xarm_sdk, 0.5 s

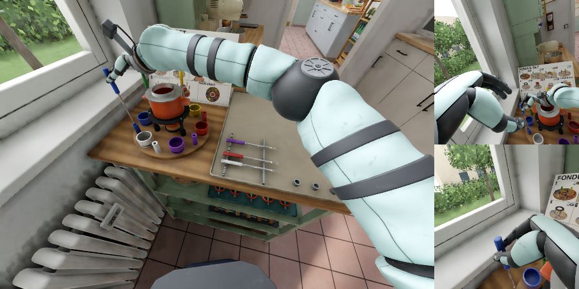R 626 235 233, -17 82 -55, 98 19 -2, 2, tips 13 28 105, 14 49 106, 5 37 57. L 396 226 486, 36 -42 -83, -92 -33 -23, 45, tips 12 -10 104, 20 -67 105, 6 -68 105. Base. Head -6 36. Camera 199 -8 424, 64 -9 -76, -11 -99 3
right.set_servo_cartesian([626.2, 235.1, 233.1, -177.9, -56.9, 99.2])
right.set_gripper_position(24)
right.move_thumb(12.9, 28.1, 104.7)
right.move_index(13.9, 48.9, 105.7)
right.move_middle(5.3, 37.2, 56.7)
left.set_servo_cartesian([396.0, 226.2, 485.8, -164.6, -30.0, -78.2])
left.set_gripper_position(470)
left.move_thumb(12.1, -10.4, 104.4)
left.move_index(19.9, -67.5, 105.4)
left.move_middle(5.6, -67.7, 105.2)
base.move(0.0, 0.0, 0.0)
head.move(-6.4, 36.3)

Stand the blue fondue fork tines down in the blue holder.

right.set_servo_cartesian([627.0, 236.0, 225.6, -177.9, -56.9, 99.1])
right.set_gripper_position(0)
right.move_thumb(13.8, 34.9, 102.9)
right.move_index(14.6, 42.9, 103.8)
right.move_middle(5.3, 37.2, 56.8)
left.set_servo_cartesian([396.1, 226.4, 485.7, -164.7, -30.0, -78.2])
left.set_gripper_position(474)
left.move_thumb(12.2, -10.5, 104.5)
left.move_index(19.6, -67.5, 105.4)
base.move(-0.1, 0.0, 0.0)
